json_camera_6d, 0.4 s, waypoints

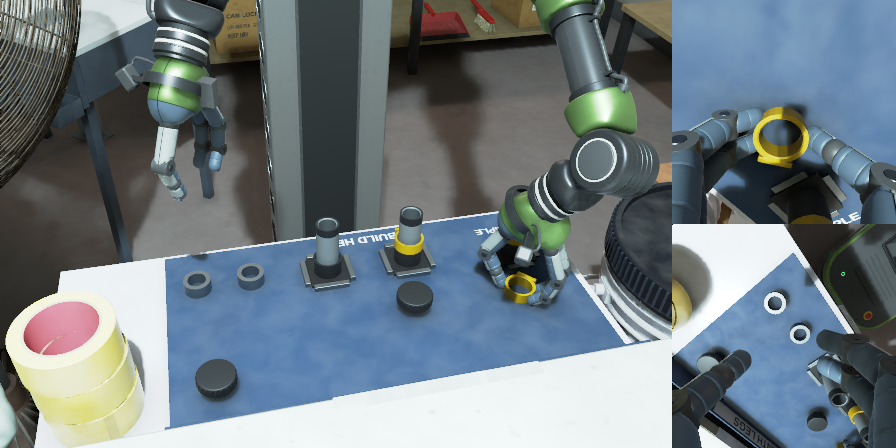R -178 -64 823, -1 78 63, 34 -59 73, 52, tips 0 -35 146, 12 34 147, -12 34 147. L 253 85 919, 0 78 63, -88 -30 36, 32, tips 0 24 144, 12 -24 146, -12 -25 146. Base. Camera 663, 0 -78 -63
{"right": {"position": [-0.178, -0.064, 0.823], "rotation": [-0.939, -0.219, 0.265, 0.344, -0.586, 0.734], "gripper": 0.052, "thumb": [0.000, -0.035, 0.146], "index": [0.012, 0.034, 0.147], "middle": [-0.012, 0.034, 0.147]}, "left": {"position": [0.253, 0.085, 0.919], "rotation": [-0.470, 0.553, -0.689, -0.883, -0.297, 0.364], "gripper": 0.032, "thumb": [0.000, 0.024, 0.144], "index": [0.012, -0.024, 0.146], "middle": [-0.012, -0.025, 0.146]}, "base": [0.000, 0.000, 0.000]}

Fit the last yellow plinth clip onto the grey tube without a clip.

{"right": {"position": [-0.178, -0.064, 0.823], "rotation": [-0.934, -0.223, 0.280, 0.358, -0.582, 0.730], "gripper": 0.051, "thumb": [0.000, -0.035, 0.146], "index": [0.012, 0.034, 0.147], "middle": [-0.012, 0.034, 0.147]}, "left": {"position": [0.233, 0.038, 0.881], "rotation": [-0.470, 0.553, -0.688, -0.883, -0.299, 0.363], "gripper": 0.017, "thumb": [0.000, -0.010, 0.127], "index": [0.012, 0.005, 0.134], "middle": [-0.012, 0.005, 0.134]}, "base": [0.000, 0.000, 0.001]}
